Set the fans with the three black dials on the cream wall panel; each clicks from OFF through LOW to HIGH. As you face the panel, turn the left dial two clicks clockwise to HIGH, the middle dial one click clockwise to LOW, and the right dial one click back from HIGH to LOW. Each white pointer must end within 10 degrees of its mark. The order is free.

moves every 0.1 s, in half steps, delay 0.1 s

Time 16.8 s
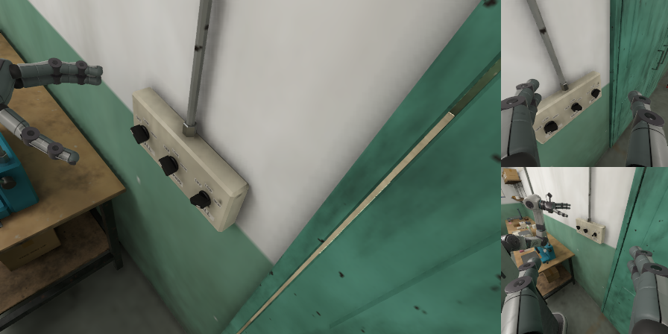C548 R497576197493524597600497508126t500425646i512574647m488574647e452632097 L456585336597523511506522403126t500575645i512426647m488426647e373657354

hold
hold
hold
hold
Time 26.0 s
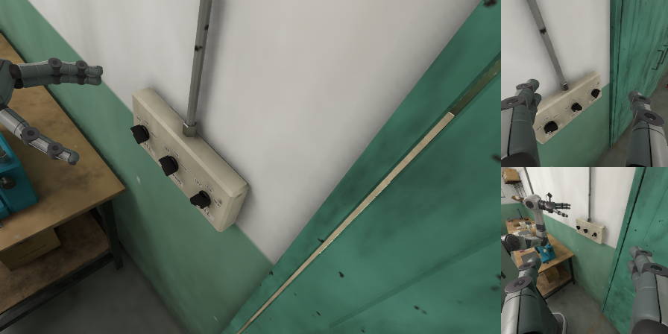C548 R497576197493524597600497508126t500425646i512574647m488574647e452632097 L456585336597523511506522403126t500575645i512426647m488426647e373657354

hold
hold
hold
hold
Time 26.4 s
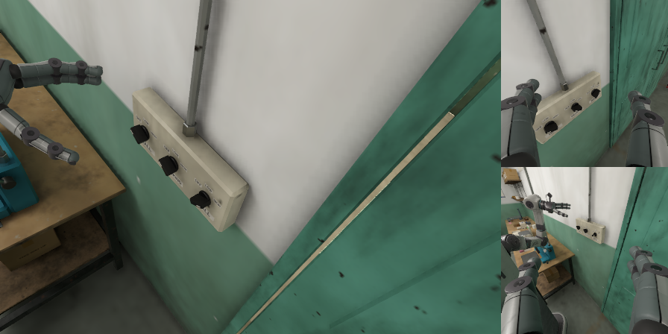C548 R497576197493524597600497508126t500425646i512574647m488574647e452632097 L456585336597523511506522403126t500575645i512426647m488426647e373657354

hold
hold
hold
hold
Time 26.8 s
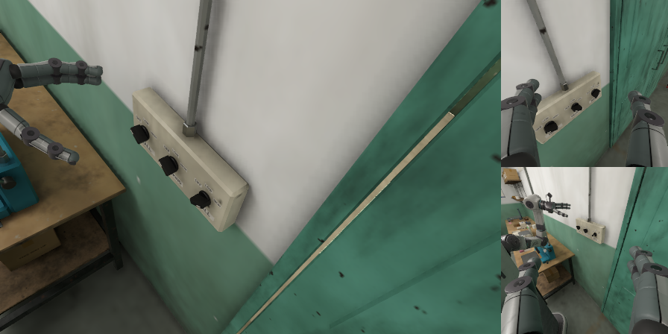C548 R497576197493524597600497508126t500425646i512574647m488574647e452632097 L456585336597523511506522403126t500575645i512426647m488426647e373657354

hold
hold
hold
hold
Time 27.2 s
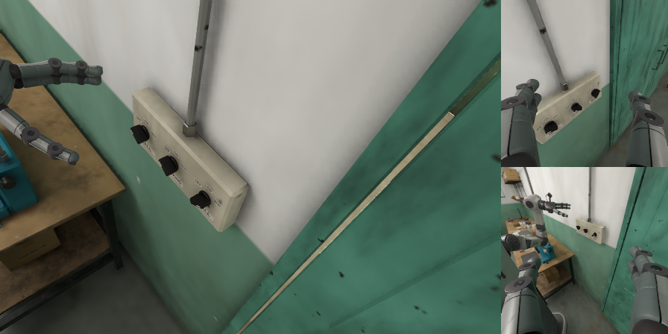C548 R497576197493524597600497508126t500425646i512574647m488574647e452632097 L456585336597523511506522403126t500575645i512426647m488426647e373657354

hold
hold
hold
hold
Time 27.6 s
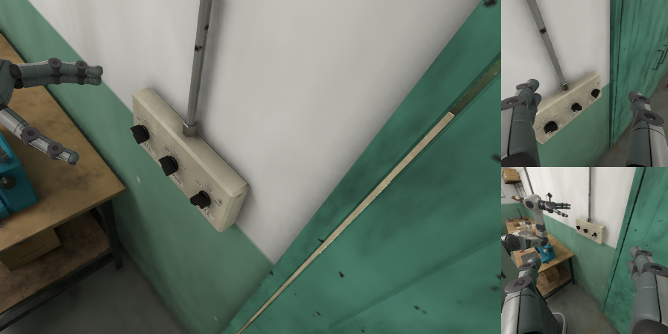C548 R497576197493524597600497508126t500425646i512574647m488574647e452632097 L456585336597523511506522403126t500575645i512426647m488426647e373657354

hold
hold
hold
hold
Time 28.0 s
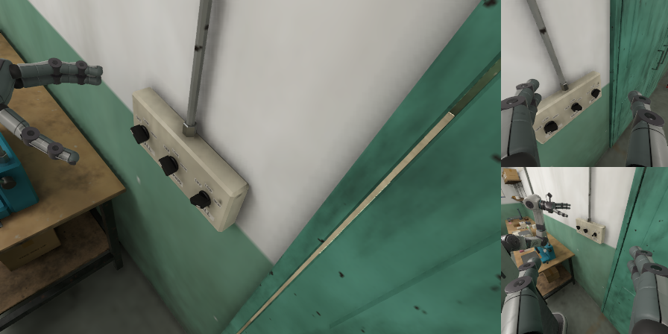C548 R497576197493524597600497508126t500425646i512574647m488574647e452632097 L456585336597523511506522403126t500575645i512426647m488426647e373657354

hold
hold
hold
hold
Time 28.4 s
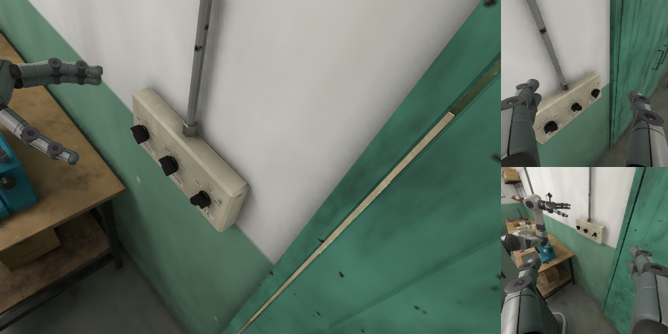C548 R497576197493524597600497508126t500425646i512574647m488574647e452632097 L456585336597523511506522403126t500575645i512426647m488426647e373657354

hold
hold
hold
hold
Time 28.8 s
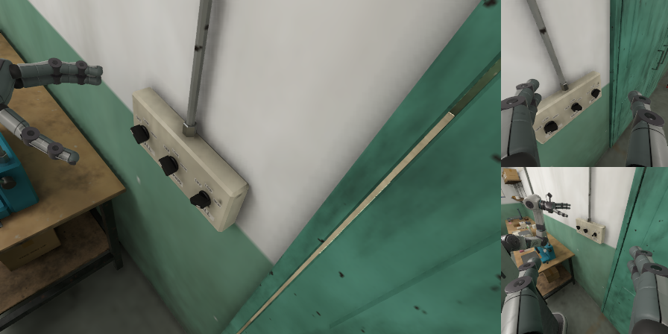C548 R497576197493524597600497508126t500425646i512574647m488574647e452632097 L456585336597523511506522403126t500575645i512426647m488426647e373657354

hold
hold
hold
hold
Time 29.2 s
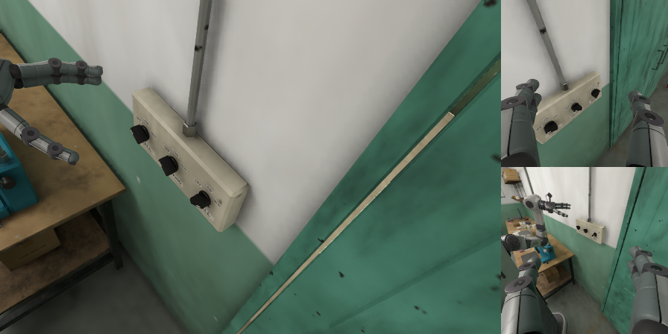C548 R497576197493524597600497508126t500425646i512574647m488574647e452632097 L456585336597523511506522403126t500575645i512426647m488426647e373657354

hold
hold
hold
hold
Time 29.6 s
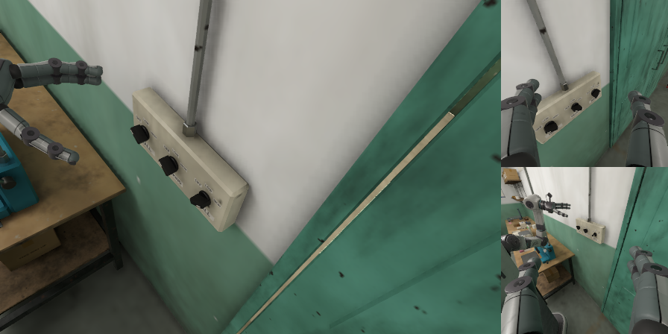C548 R497576197493524597600497508126t500425646i512574647m488574647e452632097 L456585336597523511506522403126t500575645i512426647m488426647e373657354

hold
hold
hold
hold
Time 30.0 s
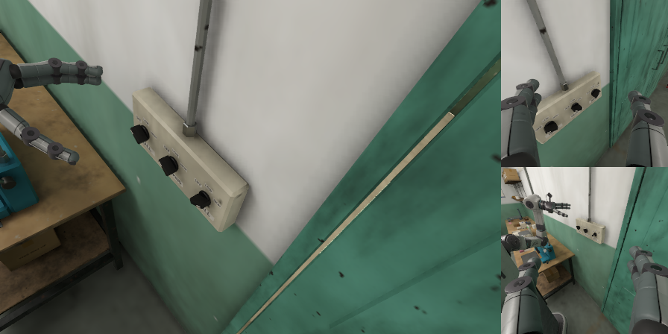C548 R497576197493524597600497508126t500425646i512574647m488574647e452632097 L456585336597523511506522403126t500575645i512426647m488426647e373657354

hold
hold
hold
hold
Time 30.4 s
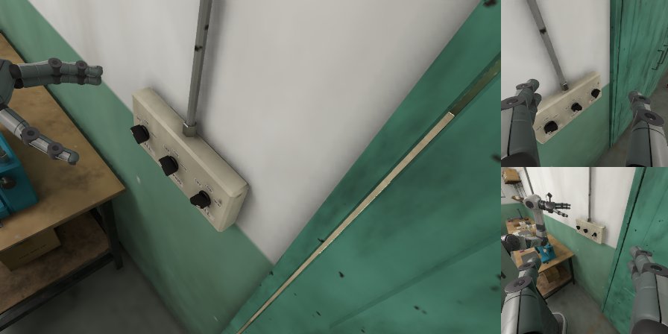C548 R497576197493524597600497508126t500425646i512574647m488574647e452632097 L456585336597523511506522403126t500575645i512426647m488426647e373657354

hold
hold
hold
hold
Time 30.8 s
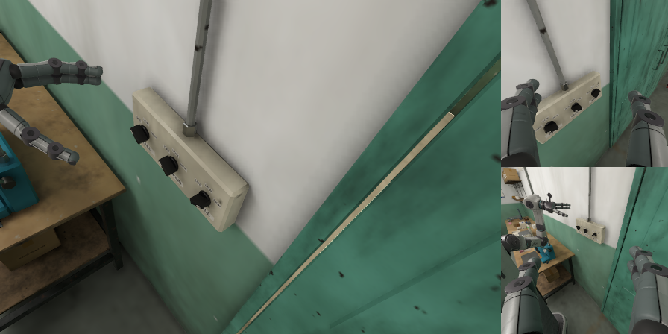C548 R497576197493524597600497508126t500425646i512574647m488574647e452632097 L456585336597523511506522403126t500575645i512426647m488426647e373657354

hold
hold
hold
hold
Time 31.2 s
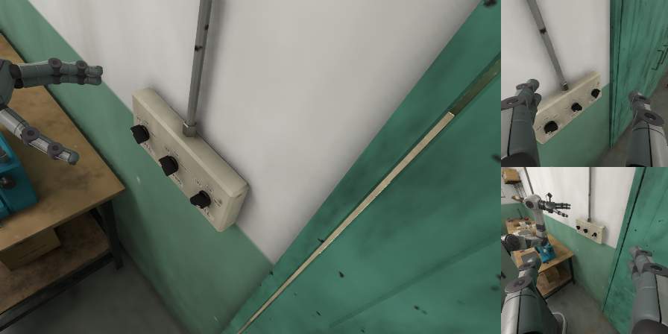C548 R497576197493524597600497508126t500425646i512574647m488574647e452632097 L456585336597523511506522403126t500575645i512426647m488426647e373657354

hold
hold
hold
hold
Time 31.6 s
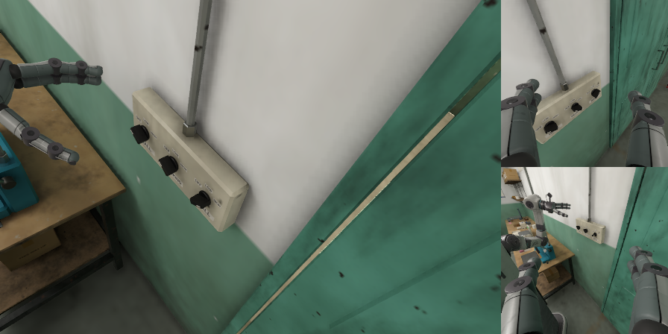C548 R497576197493524597600497508126t500425646i512574647m488574647e452632097 L456585336597523511506522403126t500575645i512426647m488426647e373657354

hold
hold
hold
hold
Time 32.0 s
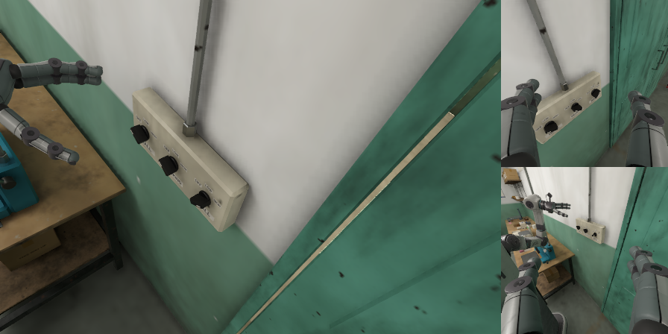C548 R497576197493524597600497508126t500425646i512574647m488574647e452632097 L456585336597523511506522403126t500575645i512426647m488426647e373657354

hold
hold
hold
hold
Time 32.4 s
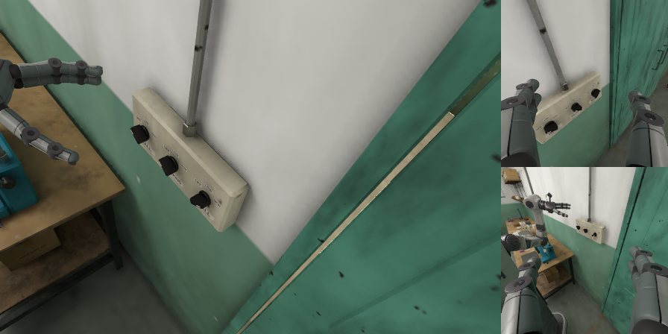C548 R497576197493524597600497508126t500425646i512574647m488574647e452632097 L456585336597523511506522403126t500575645i512426647m488426647e373657354

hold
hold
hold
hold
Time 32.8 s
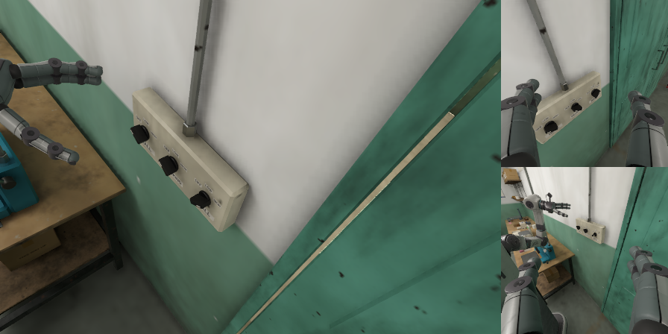C548 R497576197493524597600497508126t500425646i512574647m488574647e452632097 L456585336597523511506522403126t500575645i512426647m488426647e373657354

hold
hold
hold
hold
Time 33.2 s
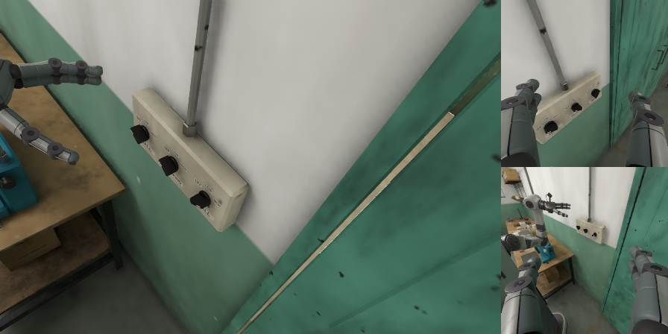C548 R497576197493524597600497508126t500425646i512574647m488574647e452632097 L456585336597523511506522403126t500575645i512426647m488426647e373657354

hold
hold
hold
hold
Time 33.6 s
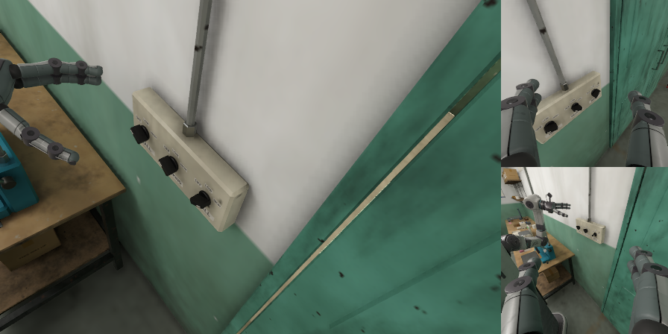C548 R497576197493524597600497508126t500425646i512574647m488574647e452632097 L456585336597523511506522403126t500575645i512426647m488426647e373657354

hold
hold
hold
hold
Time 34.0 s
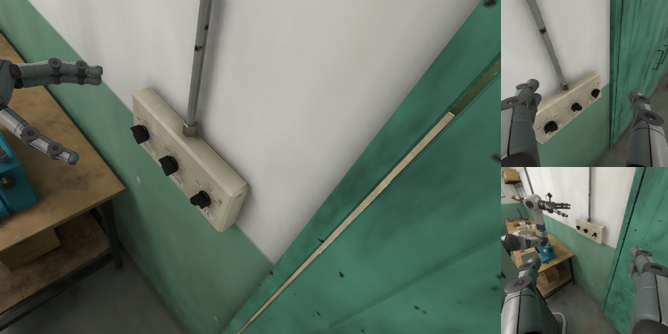C548 R497576197493524597600497508126t500425646i512574647m488574647e452632097 L456585336597523511506522403126t500575645i512426647m488426647e373657354

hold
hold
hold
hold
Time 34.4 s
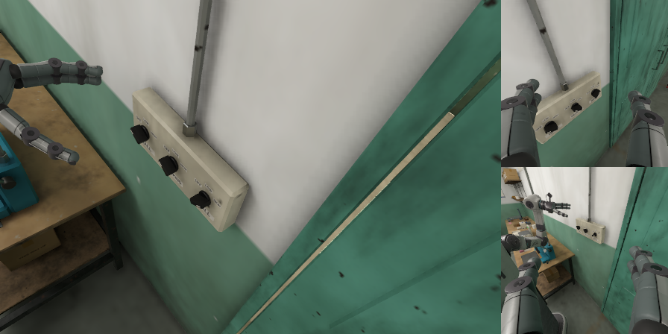C548 R497576197493524597600497508126t500425646i512574647m488574647e451632097 L456585336597523511506522403126t500575645i512426647m488426647e373657354

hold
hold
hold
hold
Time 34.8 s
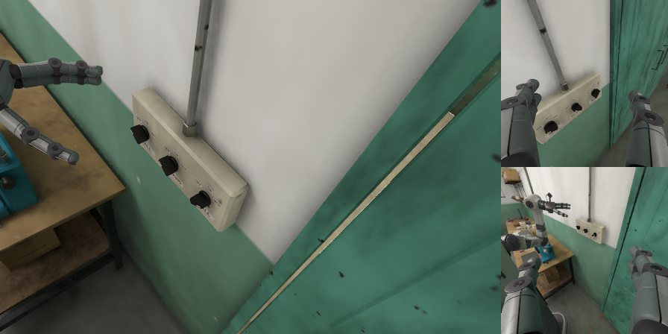C548 R497576197493524597600497508126t500425646i512574647m488574647e452632097 L456585336597523511506522403126t500575645i512426647m488426647e373657354

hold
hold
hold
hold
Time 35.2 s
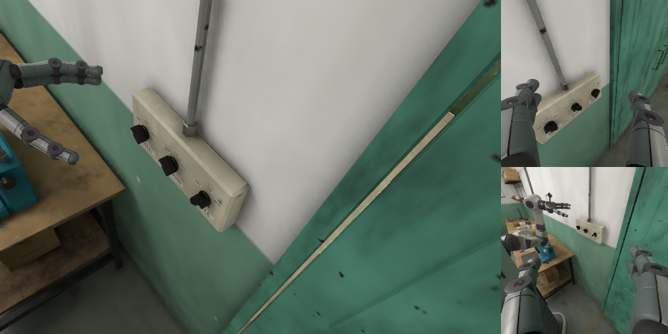C548 R497576197493524597600497508126t500425646i512574647m488574647e452632097 L456585336597523511506522403126t500575645i512426647m488426647e373657354

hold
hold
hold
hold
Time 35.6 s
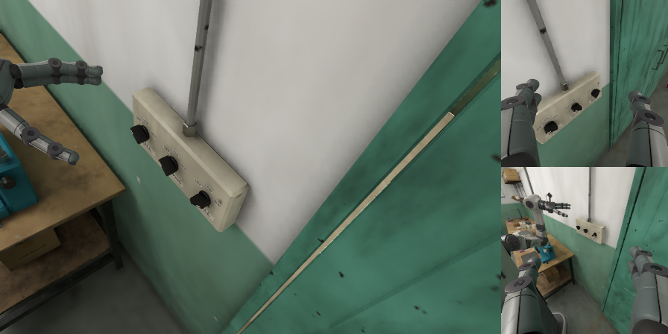C548 R497576197493524597600497508126t500425646i512574647m488574647e452632097 L456585336597523511506522403126t500575645i512426647m488426647e373657354

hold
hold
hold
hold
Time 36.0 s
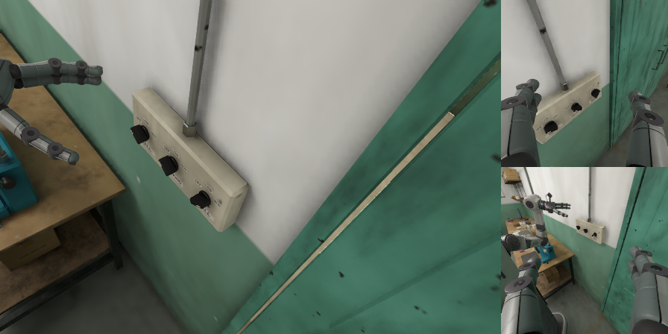C548 R497576197493524597600497508126t500425646i512574647m488574647e452632097 L456585336597523511506522403126t500575645i512426647m488426647e373657354

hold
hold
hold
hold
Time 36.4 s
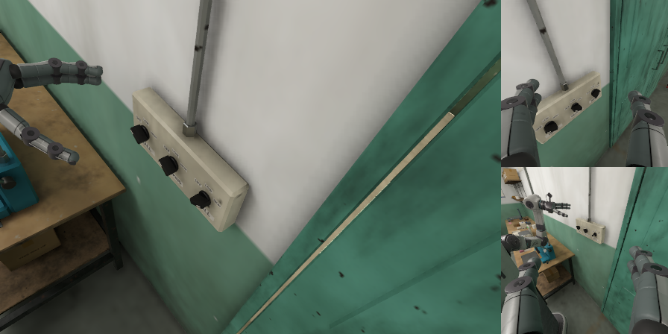C548 R497576197493524597600497508126t500425646i512574647m488574647e452632097 L456585336597523511506522403126t500575645i512426647m488426647e373657354

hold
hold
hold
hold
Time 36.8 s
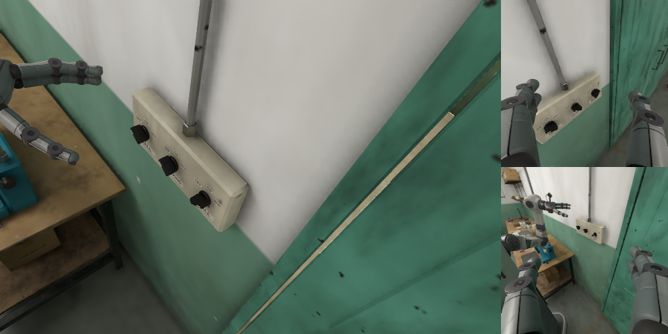C548 R497576197493524597600497508126t500425646i512574647m488574647e452632097 L456585336597523511506522403126t500575645i512426647m488426647e373657354

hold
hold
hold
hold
